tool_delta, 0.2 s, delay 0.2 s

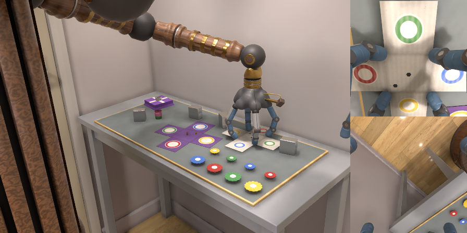R 423 355 620, 0 100 0, -65 0 76, 195, tips 0 -110 179, 109 0 179, 0 109 179, -109 0 179. L 238 567 1154, 0 100 0, -1 0 -100, 92, tips 0 54 179, 58 0 179, 0 -58 179, -58 0 179. Camera 598, -3 39 92, 100 7 0

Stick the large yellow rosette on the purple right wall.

R499500501500500500500i500500500 L501500503500500500499t500504499i500500499m500500499r499500499
